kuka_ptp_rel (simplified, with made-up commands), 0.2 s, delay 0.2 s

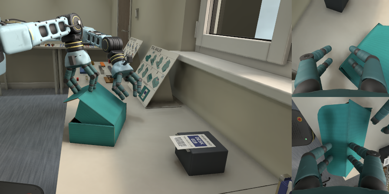R joints 92 14 -82 91 80 -96 76, 487 10 161, 21 0 -98, 98 0 21, 40, tips 18 -28 131, 19 28 131, -19 28 131, -19 -28 131. L joints 96 35 -100 80 95 -47 85, 645 90 127, 44 -42 -80, -74 -67 -6, 41, tips 18 29 131, 19 -29 131, -19 -29 131, -19 29 131. Torso joints 548. Base. Camera 760 -758 397, -6 95 -31, 99 8 6

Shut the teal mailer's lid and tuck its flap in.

R: GRIP(39.7)
L: PTP_REL {A1 -0.43, A2 -7.65, A3 -0.85, A4 -8.15, A5 0.45, A6 -4.86, A7 14.82}
L: GRIP(40.9)
